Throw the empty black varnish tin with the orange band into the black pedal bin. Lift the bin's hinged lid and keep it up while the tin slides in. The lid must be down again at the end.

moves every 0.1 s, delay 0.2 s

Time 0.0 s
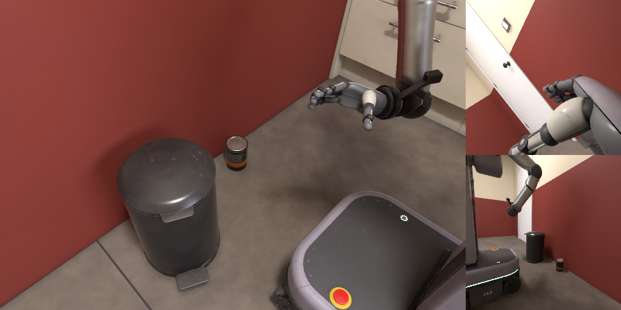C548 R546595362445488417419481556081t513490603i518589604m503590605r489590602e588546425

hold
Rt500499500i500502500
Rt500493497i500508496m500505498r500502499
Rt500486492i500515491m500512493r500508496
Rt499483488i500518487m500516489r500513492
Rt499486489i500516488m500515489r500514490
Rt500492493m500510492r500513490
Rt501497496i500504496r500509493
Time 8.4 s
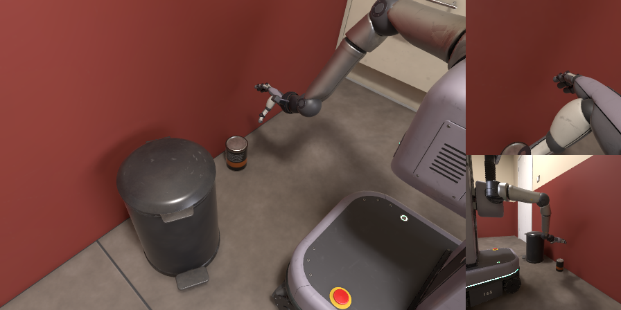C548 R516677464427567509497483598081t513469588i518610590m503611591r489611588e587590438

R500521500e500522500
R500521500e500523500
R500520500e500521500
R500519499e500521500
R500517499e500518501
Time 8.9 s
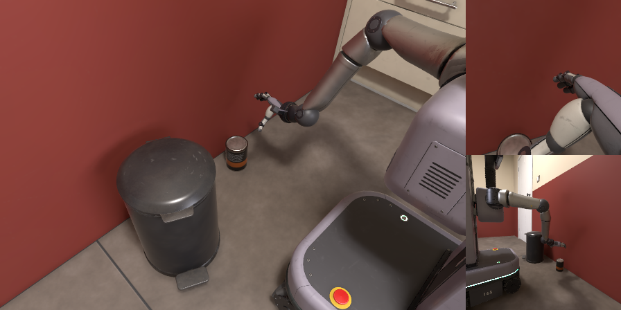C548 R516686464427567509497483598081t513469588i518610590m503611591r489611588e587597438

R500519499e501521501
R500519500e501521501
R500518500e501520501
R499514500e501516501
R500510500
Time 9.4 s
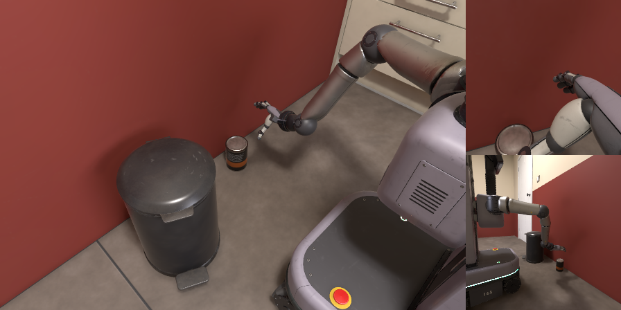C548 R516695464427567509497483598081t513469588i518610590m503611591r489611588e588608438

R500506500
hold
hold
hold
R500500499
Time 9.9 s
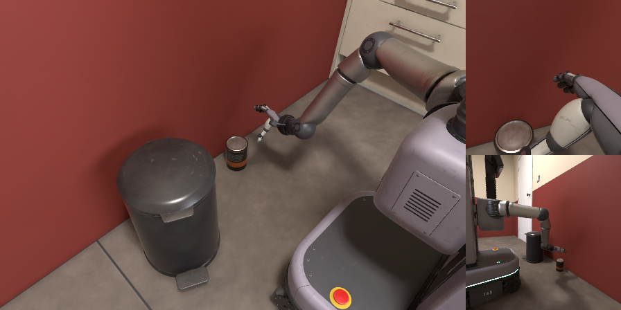C548 R516698465427567509497483598081t513469588i518610590m503611591r489611588e588611438

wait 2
R500501499
R500507500e500508500
R500516500e500517500
R500525500e500526500
R500529500e500530500
R500529500e500531500
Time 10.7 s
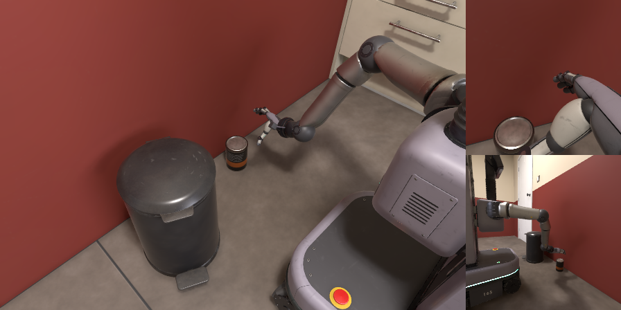C548 R516702464427567509497483598081t513469588i518610590m503611591r489611588e588614438

R500525500e500527501
R500518500e500519500
Re500509500
hold
hold
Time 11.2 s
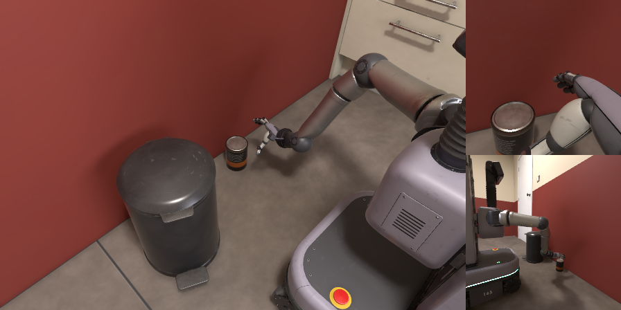C548 R516713464427567509497483598081t513469588i518610590m503611591r489611588e588625438

R490511502
R480522504
R473529505
R473528505
R476525505
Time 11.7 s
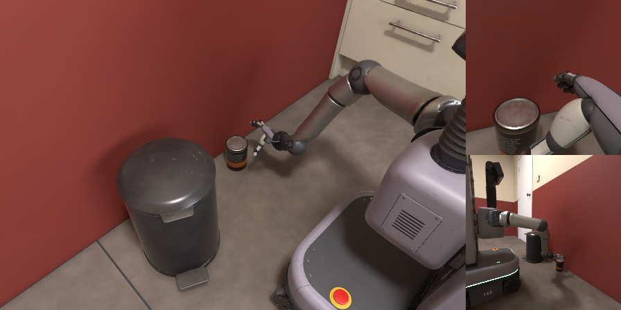C548 R512718465427567509497483598081t513469588i518610590m503611591r489611588e585629437

R478521504
R480518503
R483515502
R489510501
hold
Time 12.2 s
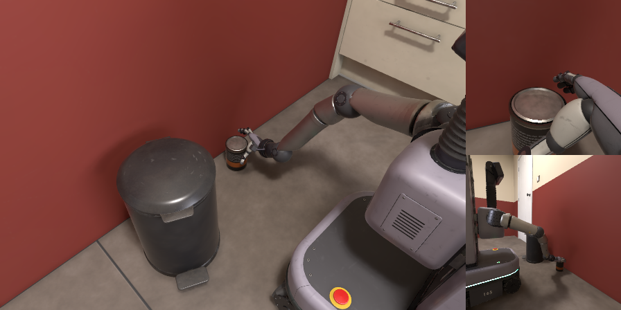C548 R502728467427567509497483598081t513469588i518610590m503611591r489611588e577643429

hold
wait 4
R500499501
R500499502
hold
hold
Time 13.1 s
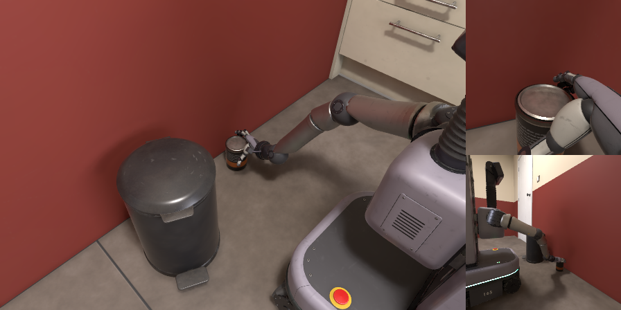C548 R500730467427567509497483598081t513469588i518610590m503611591r489611588e575647426

hold
Rt494504505m500497504r498497504
Rt495509508r499497504
Rt495517511m500492504r499490506
Rt494513507m499490504r499490506
Rt495517507m498496504r497490505
Rt499527507m498496504r496489504
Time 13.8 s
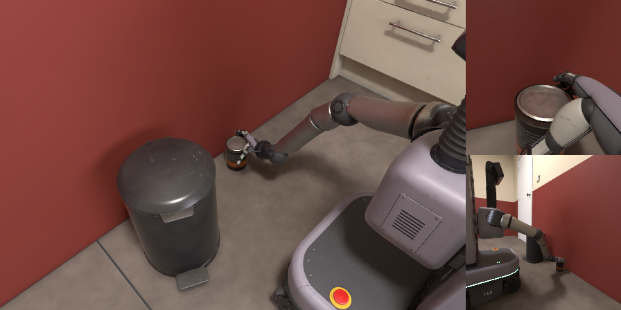C548 R500730468427567509497483598081t508478596i518610590m503606595r488606592e575647426

Rt501527506m499496504r497489504
Rt502525503m499494504r499489503
Rt501522500m500494503r500490503
Rt498524499m500493503r500489502
Rt497522499m500491503
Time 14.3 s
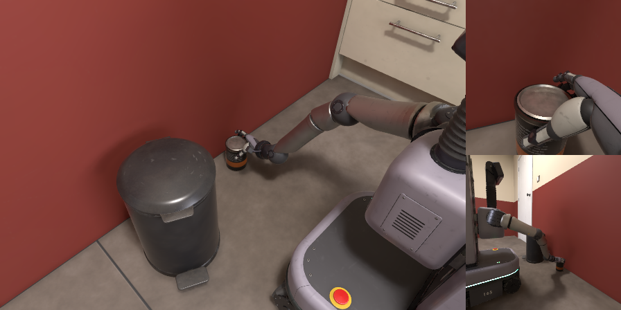C548 R500730468427567509497483598081t505507606i518610590m501599601r484593599e575647426

hold
Rr502489503
R501497499
R503485498499499499500
R505471495498498498500
R507458487496496498500
R509454477495494497500
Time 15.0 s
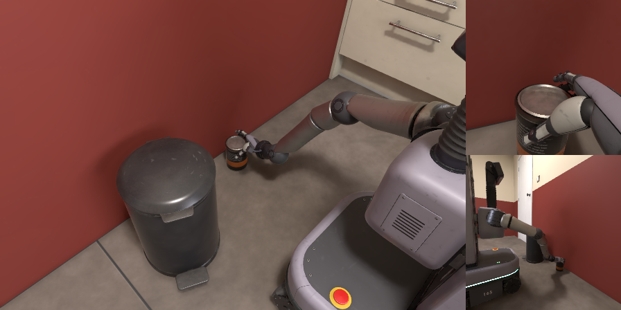C548 R500729467427568509497483599081t505509606i518610590m500600601r482593598e575645427

R511455465495493497500
R512458454495493497500
R513463446495493497500
R512468440495493497500
R511473437495493498500
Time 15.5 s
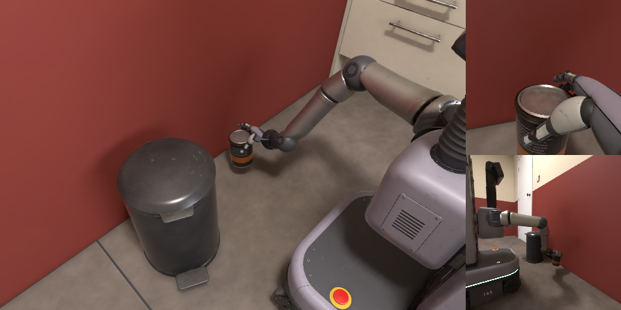C548 R505710454430571498487491599081t505509606i518610590m500600601r482593598e581619436

R509477435495493499500e501479498
R508480435495493499500e498485497
R506482434496494499500
R504483434496494499500
R503484434496494499500
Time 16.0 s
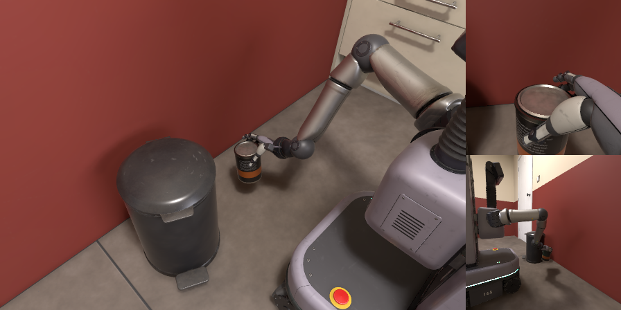C548 R510700429432572487479498598081t505509606i518610590m500600601r482593598e582611435

R501484433496494500500
R500484433497494500500
R497484434497494500500
R495484434497494500500
R492484434497494501500
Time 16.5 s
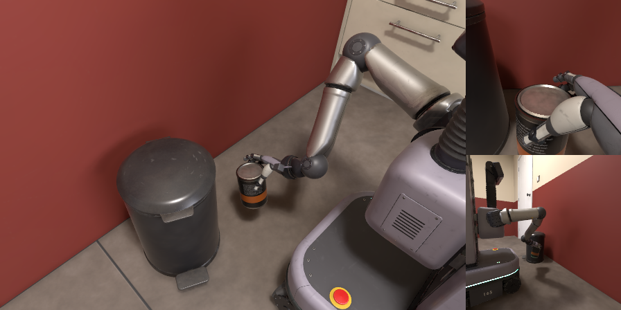C548 R512692397435572476469503595081t505509606i518610590m500600601r482593598e571608428

R489483435497495501500
R485482436497495501500
R482481437497494501500
R478481439497494502500
R475481443497494502500
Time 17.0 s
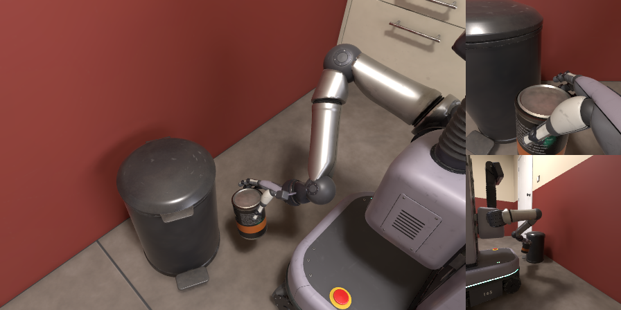C548 R508686371436571469463507593081t505509606i518610590m500600601r482593598e561609419

R473482449497495502500
R473484456498495502500
R474486464498496502500
R477487471499496502500
R484491481
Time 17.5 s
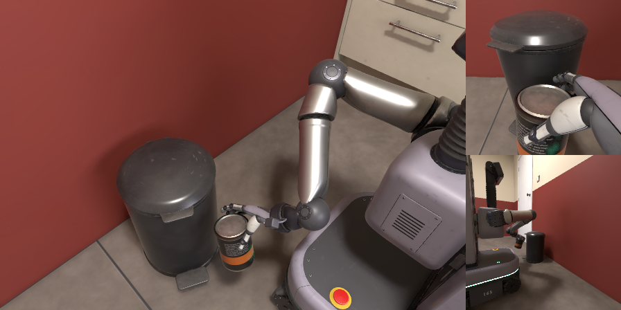C548 R498678347437568461455510589081t505509606i518610590m500600601r482593598e551610405

hold
hold
hold
hold
R483503500502499500500e499519503
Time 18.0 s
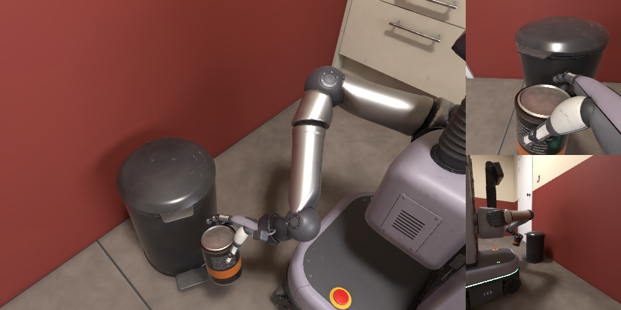C548 R492675339438566458452510587081t505509606i518610590m500600601r482593598e548610399

R466506500505499501500e497534500
R458506500e496533496
R462501499
R473493498
R484486498
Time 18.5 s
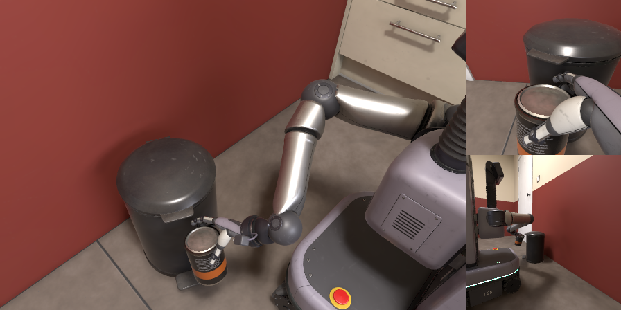C548 R481676339438567460451506587081t505509606i518610590m500600601r482593598e547618399

R493479499e501504504
R497474500e503502508
R499467502
R499461504
R497453507
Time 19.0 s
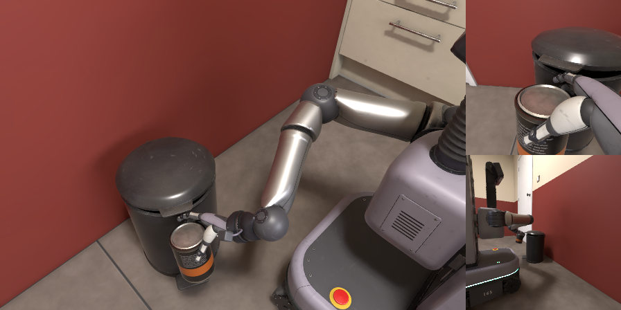C548 R476669338438567461451506587081t505509606i517610590m500600601r482593598e547620398

R495447512
R493444516
R492444520501500500500
R490446524503500501500
R489448527506500502500
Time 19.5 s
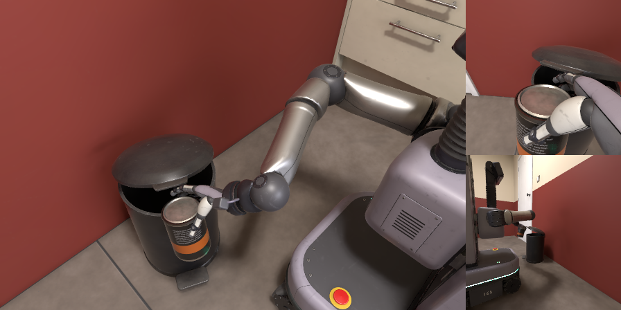C548 R473646343437568461451505587081t505509606i517610590m500600601r482593598e550608404

R488454529508500503500
R488460531510500503500
R489467532511500504500
R489472533512500504500
R489477532512500504500
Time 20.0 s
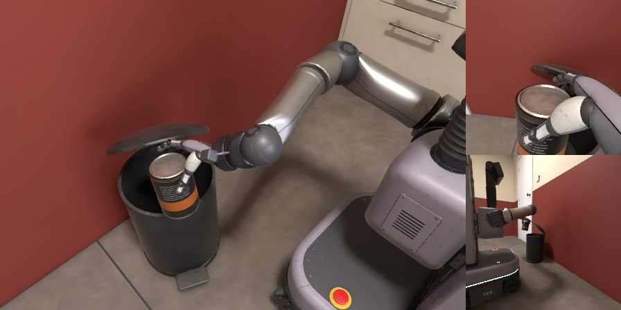C548 R468628355435569468451495587081t505509606i517610590m500600601r482593598e554600407

R490481532512500504500
R491485529511500504500
R492488526510500504500
R494493518
hold
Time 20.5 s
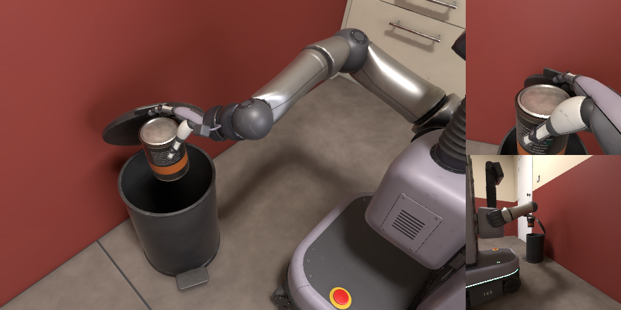C548 R463620369431569479452477585081t505509606i517610590m500600601r482593598e559595410

R499499503501500500500
R500499500501500500500
hold
Rt498516500m501493502r502492502
Rt499505500m500498501r501497501
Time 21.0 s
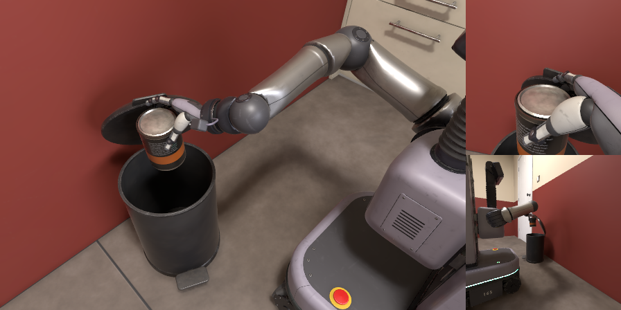C548 R462618372430569482452473584081t505509606i518610590m500600601r482593598e560594411

Rt500499500m500501499r500501500
Rt500498499m500502498r500502499
Rt500498499m500503497r500504498
Rt500496499m500505497r500505497
Rt502483495m502509492r503512492
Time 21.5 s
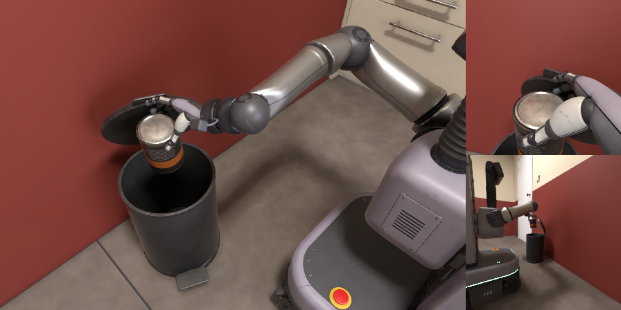C548 R462618372430569483452473584081t504507605i518610590m500602599r482596597e560594411

Rt503472490m503511490r505512492
Rt506470486m503509490r505510494
Rt505479488m503505493r504505497
Rt505490492
Rt503496496
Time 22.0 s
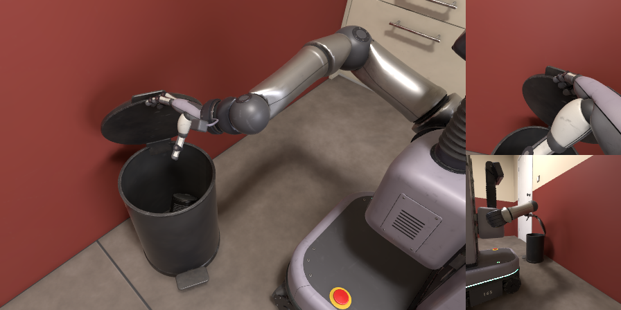C548 R462618372430569483452473584081t509476595i518610590m503613589r487610589e560594411

Rm501500500
Rm501499501e497514504
Rm500499503e494527507
Rm499498503e492538508
R500500500m499498503e491539505
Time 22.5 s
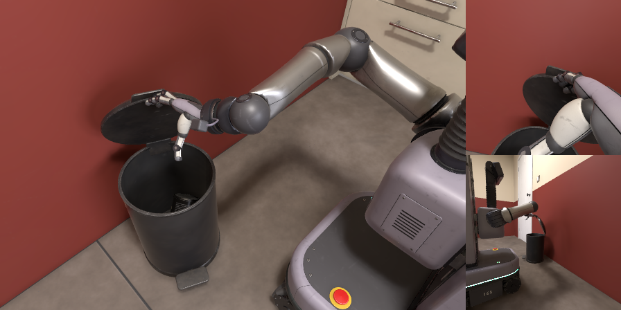C548 R462618372430569482452473584081t513469589i518610590m505613587r489611588e560595411

Re491540502
R502502496499500500500m499499501
R505505491e495520498
R509508484498500500500
R512512478497500499500
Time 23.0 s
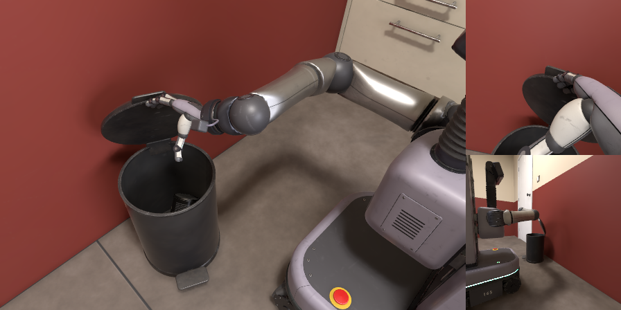C548 R463619371430569482452474584081t513469589i518610590m503611591r489611588e556611413

R514518473496500499500
R516523469496500498500
R518531465495500498500
R520537463494500498500
R521544464493500498500
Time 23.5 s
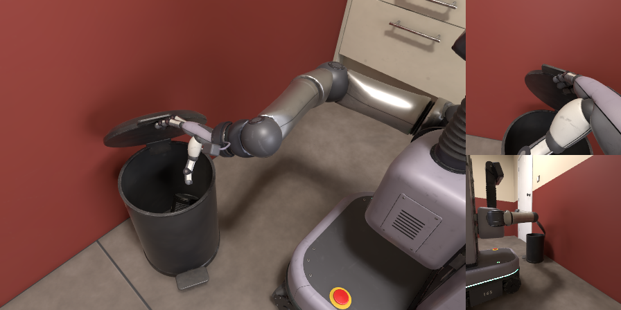C548 R469627359431569478452479585081t513469589i518610590m503611591r489611588e553616410

R520549467493500497500e494530489
R519553471493500497500
R518555475493500497500
R514553480495500498500
R510550485496500499500
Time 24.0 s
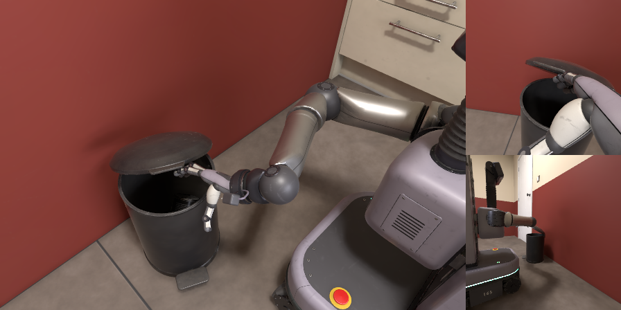C548 R478649345434569471451490587081t513469589i518610590m503610591r489611588e551628405

R506544489
R504539492
R502532495e501516494
R501524498e502513497
R500516499
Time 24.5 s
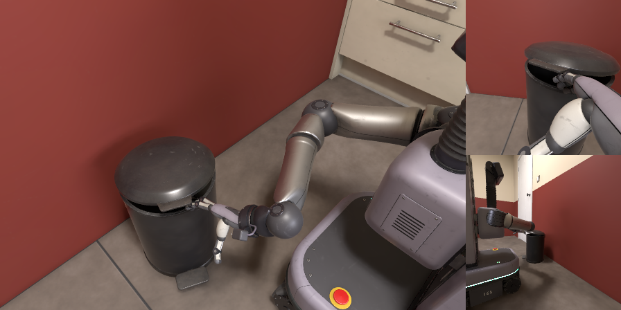C548 R481667341434569469451493587081t513469589i517610590m503610591r489611588e551635403

R500510500
R500507500i501500499
R500506500
R500505500
R501505499i501502499
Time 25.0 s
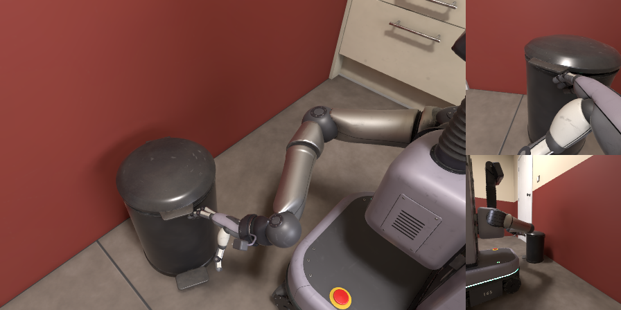C548 R481673340435569469451494587081t513469589i517609590m503610591r489611588e551639401

R501504499
R501504498
R501504498i501501500
R501504497
R505504492i500499501
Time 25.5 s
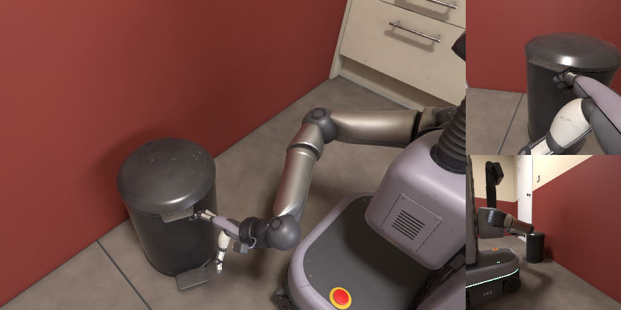C548 R481676340435569469451494587081t513469589i518611589m503610591r489611588e551640401

R511503485
R518498479
R524493477501500500500
R529486477e496503488
R533480478e498507489
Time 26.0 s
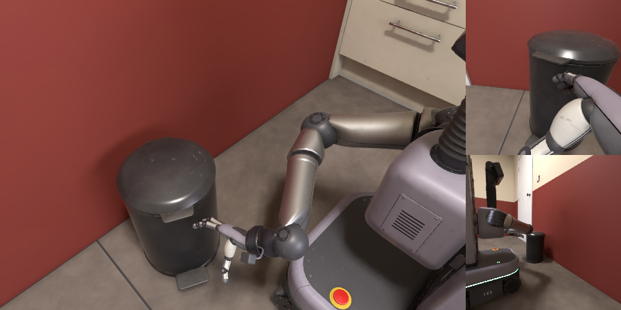C548 R485676335434569469451493587081t513469589i518610590m503610591r489611588e551641398

R535475479501500500500e497505488
R535473480e496502487
R527479486
R515488492
hold
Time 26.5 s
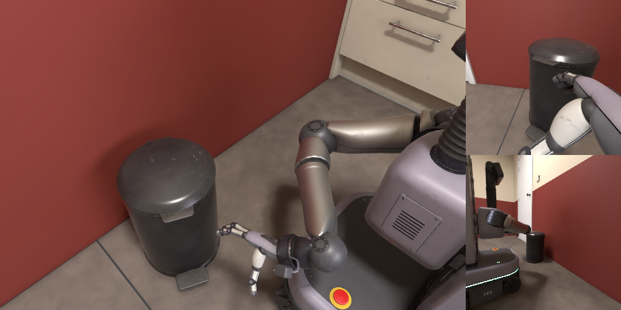C548 R500667325434569469451492587081t513469589i518610590m503610591r489611588e549642393

R501499499
hold
hold
hold
hold
R500500499
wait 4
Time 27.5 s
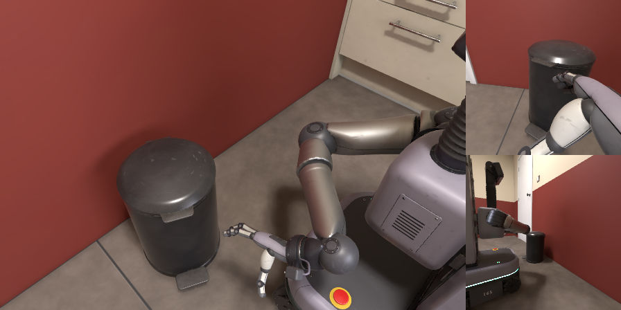C548 R502665324434569470451492587081t513469589i518610590m503610591r489611588e548642391

hold
hold
hold
hold
hold
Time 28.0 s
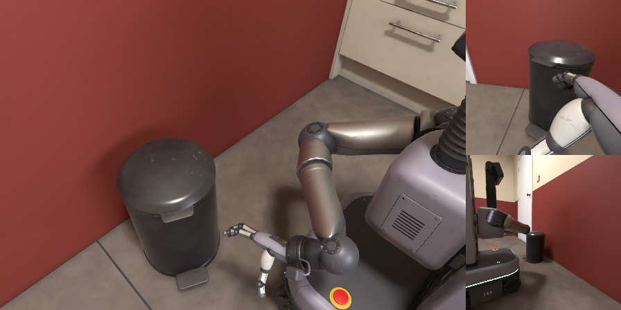C548 R502665324434569470451492587081t513469589i518610590m503610591r489611588e548642391

hold
hold
hold
hold
hold
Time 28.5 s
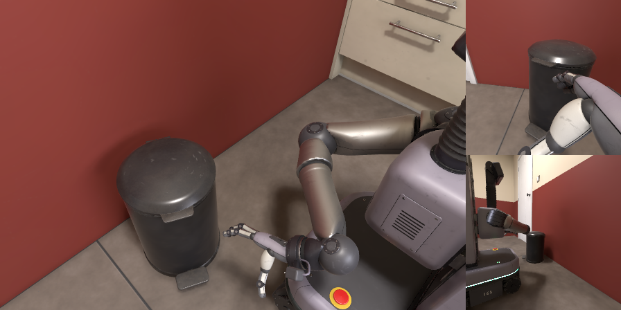C548 R502665324434569470451492587081t513469589i518610590m503610591r489611588e548642391

done
